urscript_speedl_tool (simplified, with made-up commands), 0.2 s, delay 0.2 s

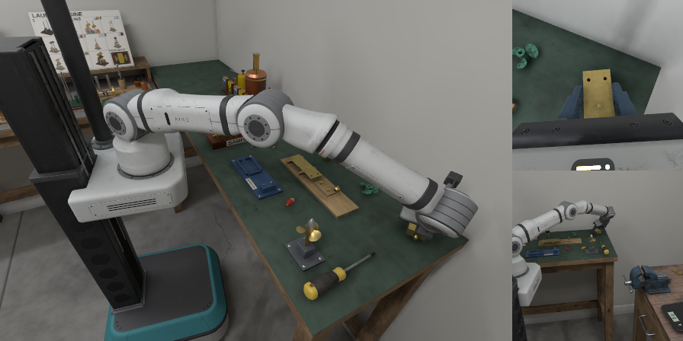R 433 505 458, 37 74 56, 84 -1 -54, 43. Camera 1426, 2 61 79, 100 -3 0

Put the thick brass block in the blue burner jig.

speedl(in_tool([0.084, -0.218, -0.074, 0.44, -0.65, -1.00]), a=5)
rq_move(177)
